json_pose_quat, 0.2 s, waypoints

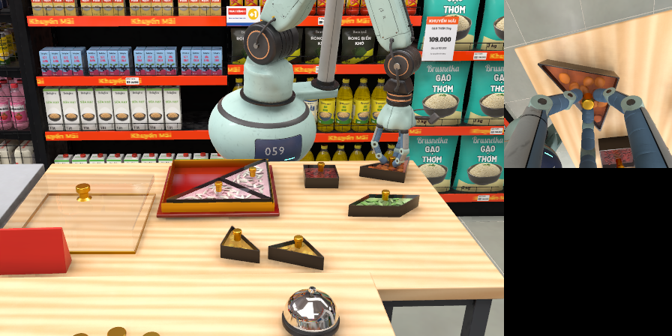R 315 218 866, 0 1 -100, 54 -84 0, 20, tips 0 -18 147, 15 9 147, -16 10 147. Base. Camera 1453 -523 1414, -87 28 -40, 30 95 0
{"arm": {"position": [0.315, 0.218, 0.866], "rotation": [0.002, -0.960, -0.280, -0.001], "gripper": 0.020, "thumb": [0.000, -0.018, 0.147], "index": [0.015, 0.009, 0.147], "middle": [-0.016, 0.010, 0.147]}, "base": [0.000, 0.000, 0.000]}

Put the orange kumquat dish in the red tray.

{"arm": {"rotation": [0.002, -0.960, -0.280, -0.002], "gripper": 0.010, "thumb": [0.000, -0.013, 0.147], "index": [0.009, 0.006, 0.147], "middle": [-0.011, 0.007, 0.147]}}
